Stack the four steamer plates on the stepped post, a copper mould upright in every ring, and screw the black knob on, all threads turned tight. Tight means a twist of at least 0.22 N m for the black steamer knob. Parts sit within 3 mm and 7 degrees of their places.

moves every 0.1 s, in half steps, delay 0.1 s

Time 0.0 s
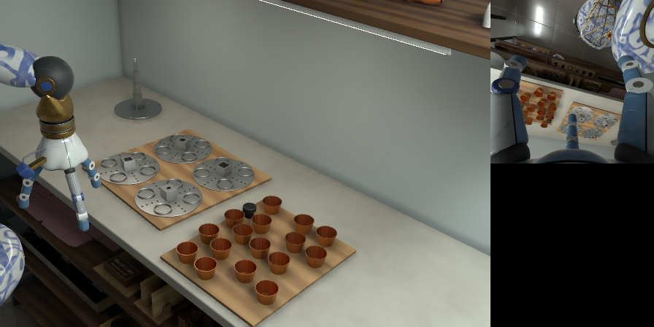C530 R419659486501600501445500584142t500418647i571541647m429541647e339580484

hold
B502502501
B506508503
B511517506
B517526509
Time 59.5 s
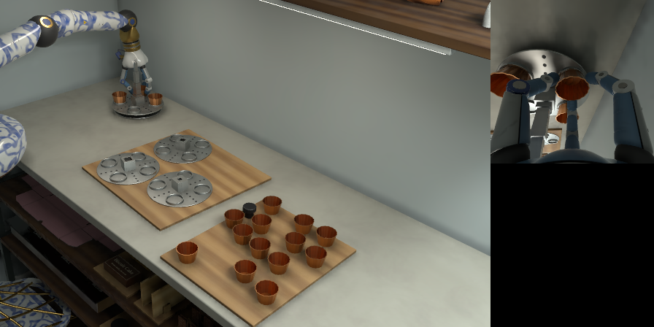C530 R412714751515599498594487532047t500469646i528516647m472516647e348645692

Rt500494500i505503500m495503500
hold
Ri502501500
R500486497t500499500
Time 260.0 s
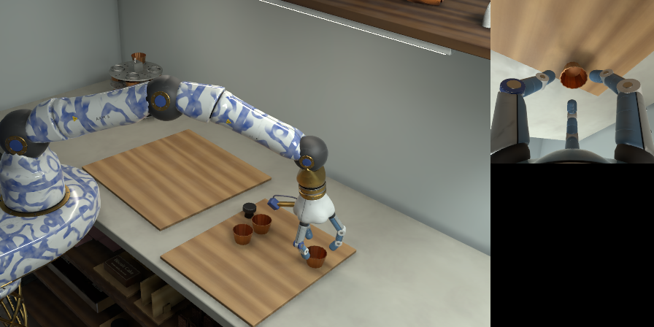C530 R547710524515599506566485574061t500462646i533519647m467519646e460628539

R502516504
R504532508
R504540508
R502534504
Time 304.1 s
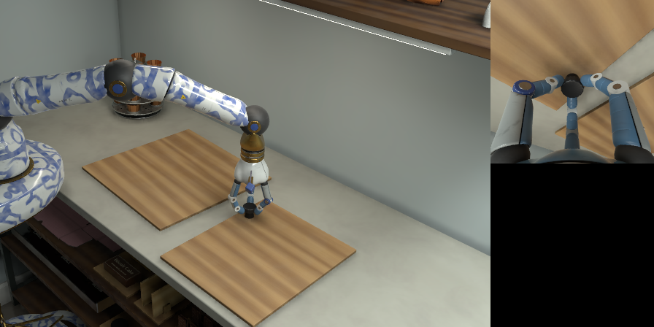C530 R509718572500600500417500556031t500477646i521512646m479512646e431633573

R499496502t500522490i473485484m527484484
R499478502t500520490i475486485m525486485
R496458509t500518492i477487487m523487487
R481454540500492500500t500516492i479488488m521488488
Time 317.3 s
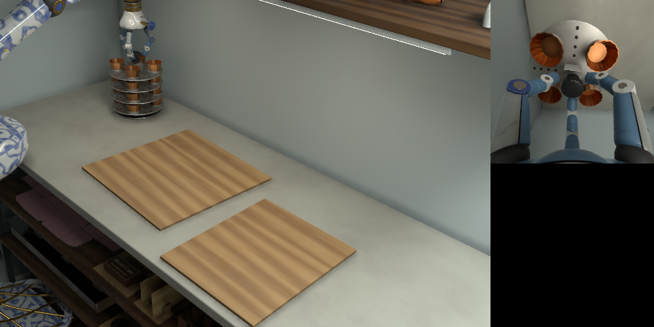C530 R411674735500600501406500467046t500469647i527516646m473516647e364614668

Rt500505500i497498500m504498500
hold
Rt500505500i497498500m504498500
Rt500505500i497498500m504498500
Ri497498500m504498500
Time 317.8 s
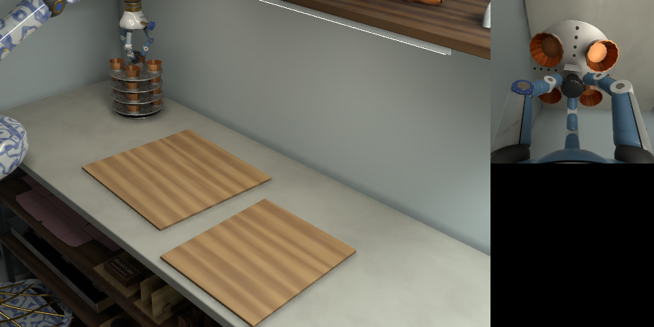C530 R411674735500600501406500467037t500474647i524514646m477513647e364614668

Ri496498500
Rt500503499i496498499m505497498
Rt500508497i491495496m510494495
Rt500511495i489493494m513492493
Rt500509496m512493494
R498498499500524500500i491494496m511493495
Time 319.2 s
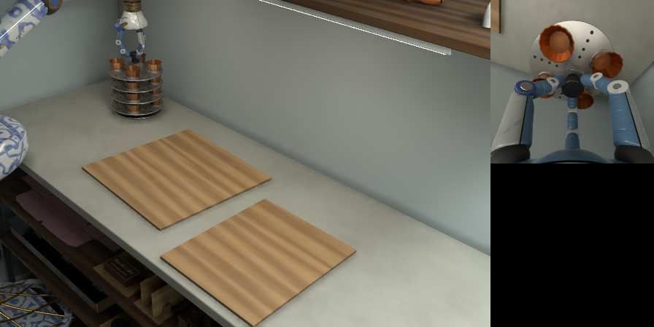C530 R411674735500600501448500585029t500478646i521511645m481512645e361613670

R500498500500614500500
R500498500500616500500
R500498500500616500500
R500498500500618500500
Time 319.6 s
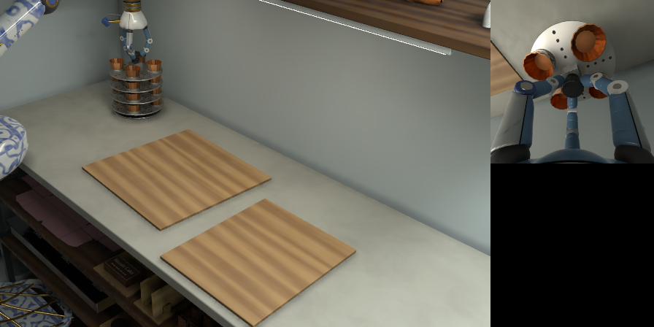C530 R411674735500600500517500599029t500478646i520511645m481512645e359613672

R500498500500614500500
R502498501500616500500
R502498501500614500500
R502498501500616500500
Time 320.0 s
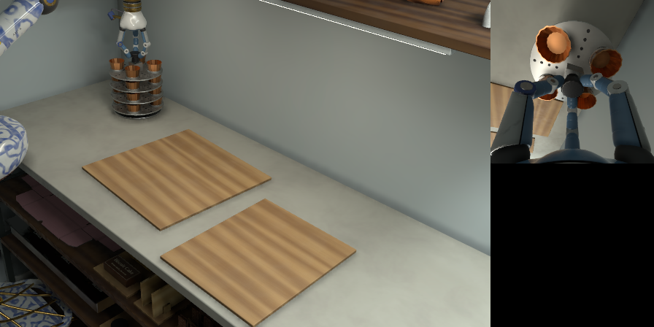C530 R411674735499600500590500544029t500478646i520511645m480511646e358614674

R502498501501616498500
R501498498501616498500
R501498498500614500500
R503498500500616500500
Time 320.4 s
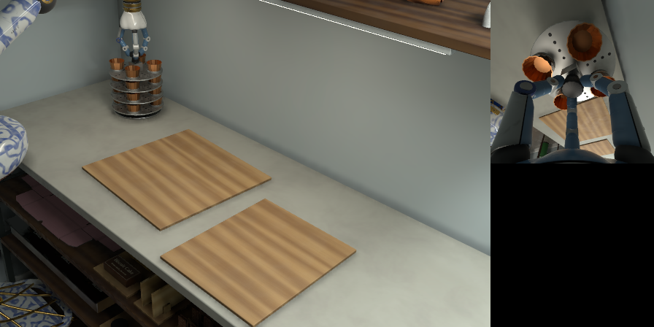C530 R411674735500600501593501464029t500478646i520511645m480511646e356613675

R503498500500616500500
R501498498500616500500
R501500498498616499500
R501498498498616499500
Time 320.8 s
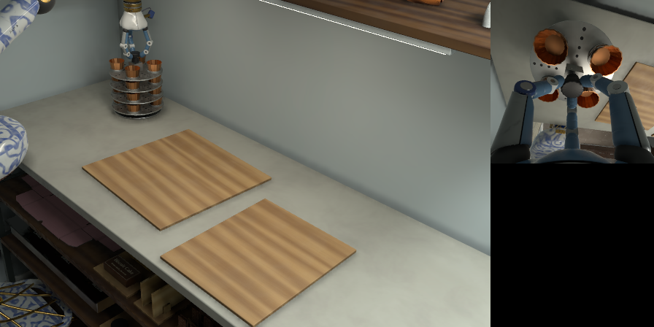C530 R411674735499600501536501407029t500478646i519511645m480511646e355614676

R500498500500616500500t500516493i483491492
R501498498500590500500
R501498498500546500500
hold
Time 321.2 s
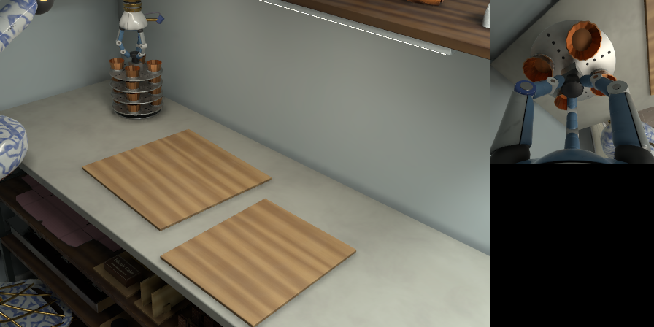C530 R411674735499600501466501406029t500478646i520511645m480511646e353615678

Rt500513494i487492493m515490492
Rt500514494i485491493m516489492
Rt500507497i492496497m509494496
R500498500498496499500t500501500i499500500m501500500
R500500500498490499500t500499500i501500500m499500500
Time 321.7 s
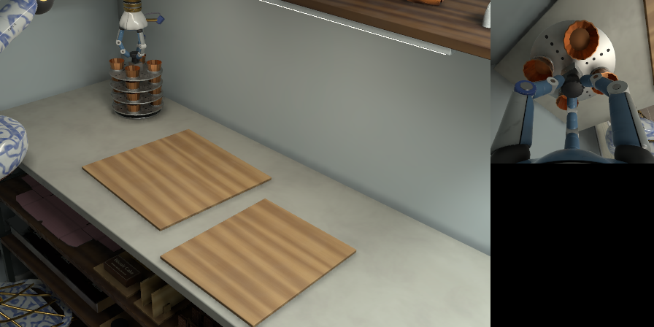C530 R411674735499600501465501406030t500477646i520512646m479511646e353615678

R500500500500480500500t500499500i501501500m499501500
R501500498502462501500t500498499i502501499m499501499
R498500499500440500500t500498500i502501500m499501500
R498500499500416500500t500494500i504502500m496503500
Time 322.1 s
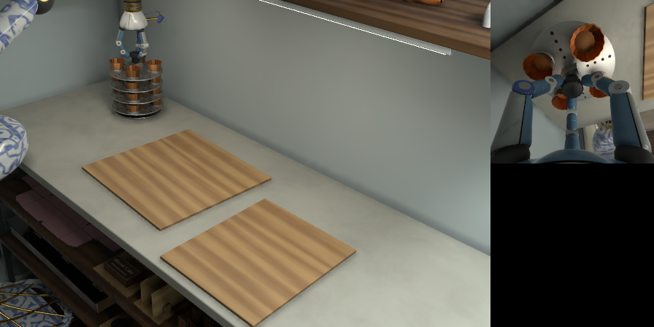C530 R411674735500600501485501401035t500475646i521513645m477513646e353615678

R500500500500398500500i504502501
R503498500500388500500i504502501
R500498500500386500500t500498500
R500500500502386501500
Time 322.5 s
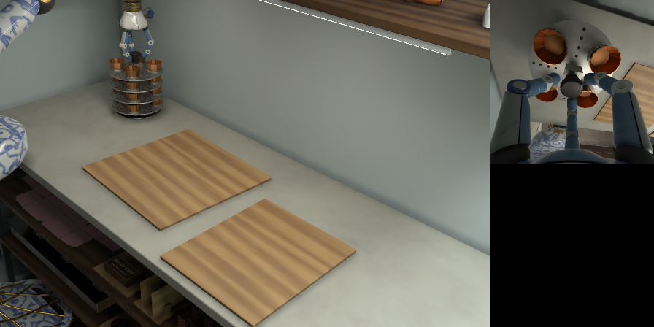C530 R411674735500600501555501417044t500470646i526515646m473515646e355614676

R500500500502384501500
R500500500500384500500
R498500499500384500500
R498500499500384500500
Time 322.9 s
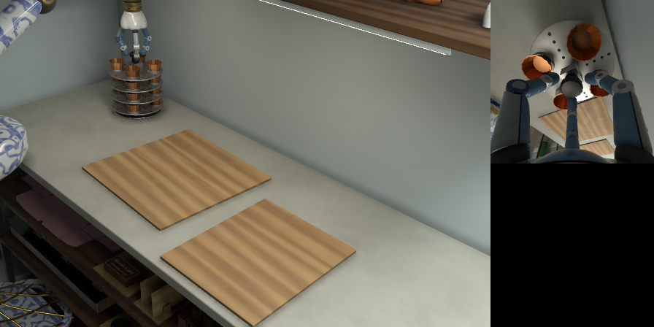C530 R411674735500600501599500485046t500469646i526515646m473515646e356613675

R500500500500386500500
R500498500500384500500
R500498500500386500500
R501498498500384500500
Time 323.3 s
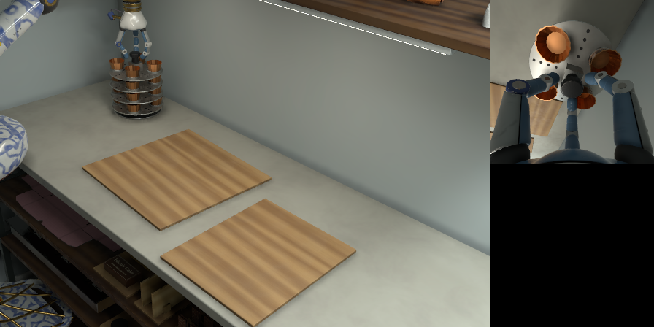C530 R411674735500600501578500563046t500469646i526515646m473515646e358613673

R500500500500384500500
R500500500500386500500e503502500
R500500500500384500500
R498500499500384500500
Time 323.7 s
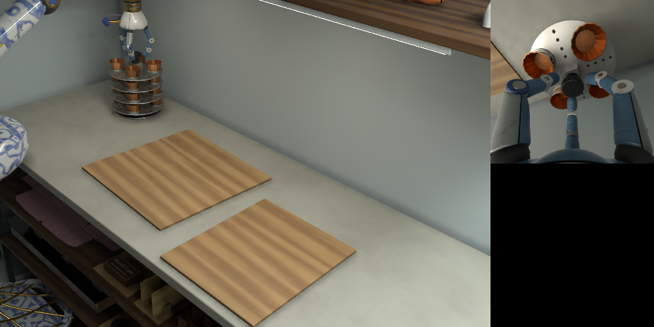C530 R411674735500600501506499600046t500469646i526515646m473515646e359613672

R498500499500384500500
R500500500500386500500
R500498500500386500500
R500498500500384500500
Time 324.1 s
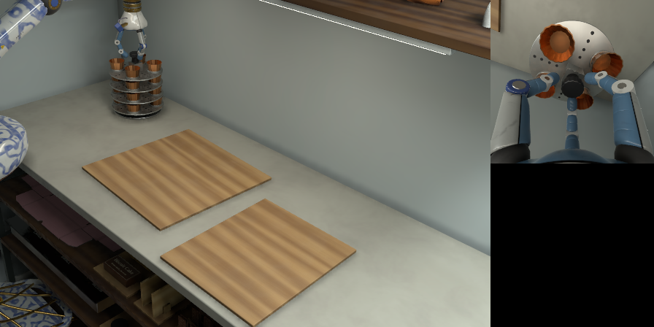C530 R411674735500600501430499572046t500469646i526515646m473515646e361613671

R500500500500384500500
R500500500501384498500
R500500500501384498500
R500498497500410500500
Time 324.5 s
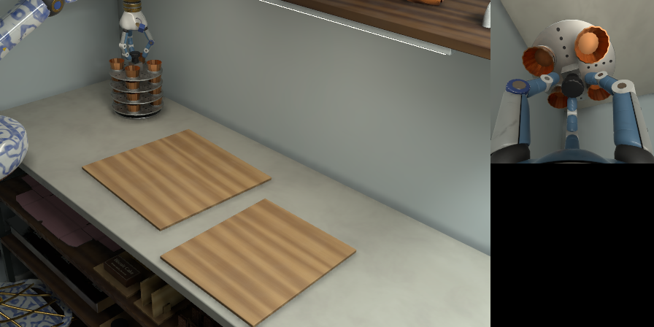C530 R411674735500600501400500496046t500469646i526515646m473515646e363613669

R500500500500454500500
R500500500500488500500
hold
hold
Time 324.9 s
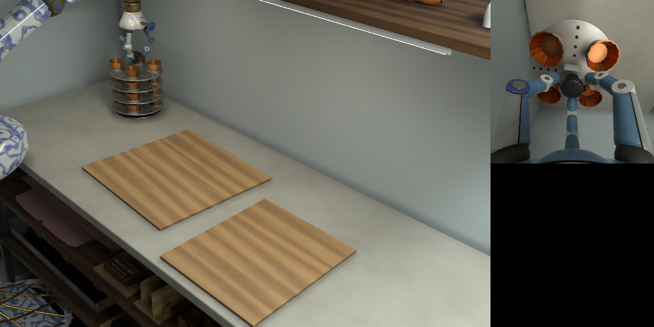C530 R411674735500600501406500466046t500469646i526515646m473515646e364613668

Rt500504500i496498500m504498500
hold
Rt500504500i496497500m504498500
Rt500504500i496497500m504498500
Rt500504500m504498500
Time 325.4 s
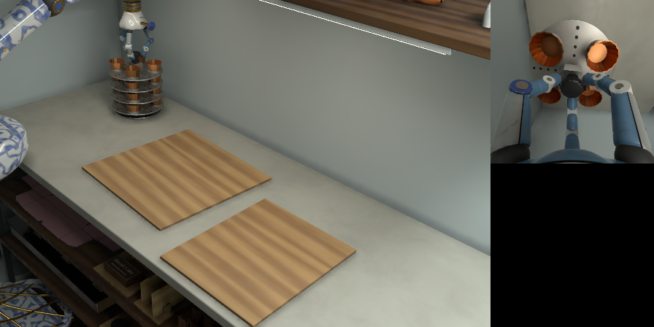C530 R411674735500600501406500466038t500473646i523513646m477513646e364613668

Rt500500501i499499500m501500500
Rt500506498i490494496m510494496
Rt500515493i479488489m520488489
R500500500500524500500t500520490i474486484m525485484
R500500500500570500500t500517492i477488486m523487487
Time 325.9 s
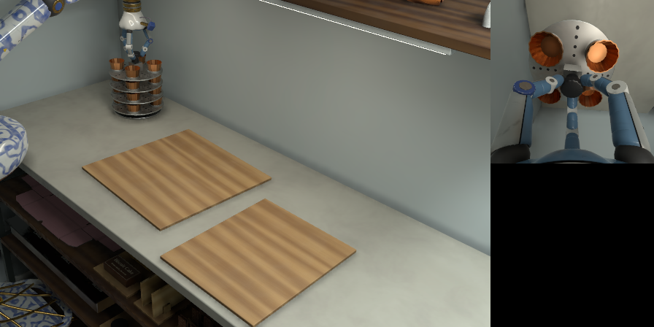C530 R411674735500600501406500466030t500477646i520511646m480511646e364613668

R500498500500604500500t500515493i478489487m521488488
R500498500500614500500
R502498501500614500500
R502498501500616500500
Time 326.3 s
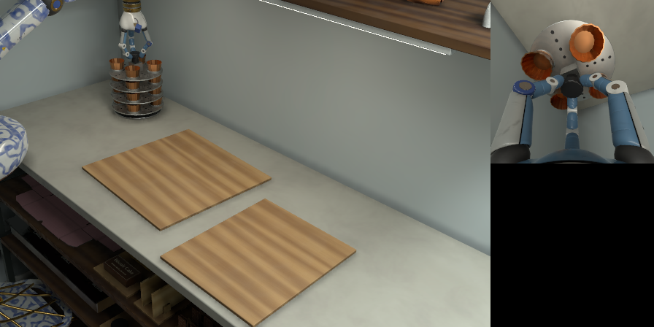C530 R411674735500600501402500518029t500477645i520510646m481511645e362613669

R500498500500616500500
R500498500500616500500
R503498500500614500500t500516493i477489487m521487488
R503498500500618500500
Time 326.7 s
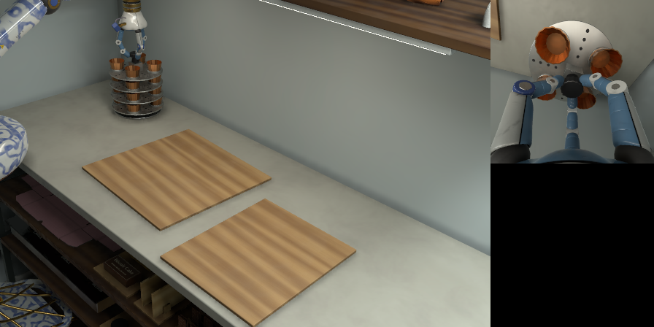C530 R411674735500600501455499589029t500477645i520510646m481512645e360613671

R503498500500616500500
R501500498500616500500
R501500498500616500500
R501498498500616500500
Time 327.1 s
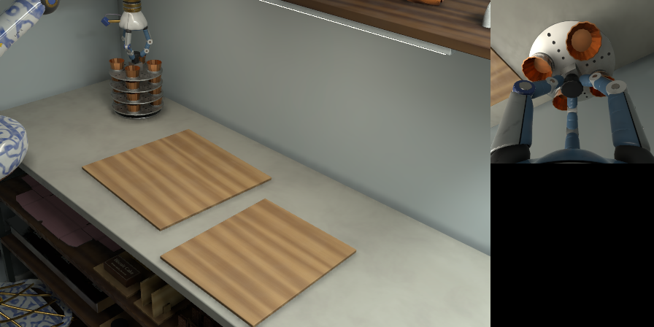C530 R411675735500600501537499593029t500477645i520510646m481511645e359613672

R501498498500616500500
R501500498500616500500
R501500498500616500500t500515493i477490487m520488488
R501498498500616500500
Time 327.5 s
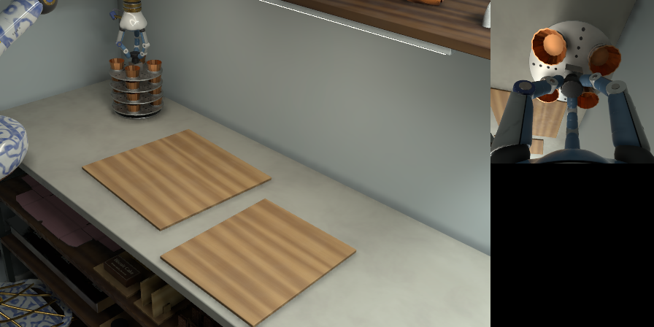C530 R411675735500600501594500535029t500477645i520510646m481511645e357613674

R501498498500614500500
R501500498500614500500
R501500498500616500500
R500498500500616500500
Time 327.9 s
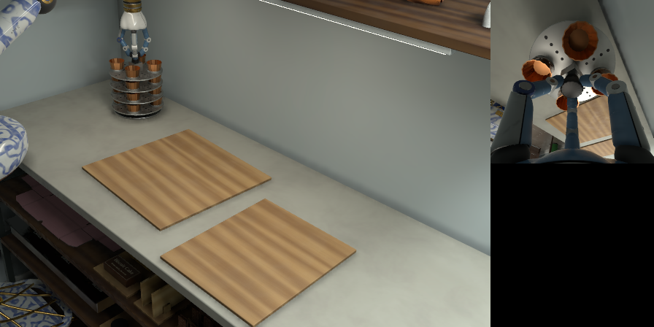C530 R411675735500600501589501455029t500477645i519510646m480511645e356614675

R500498500500616500500t500516493i477490487m521487488
R500498500500616500500
R500498500500618500500
R500498500500616500500
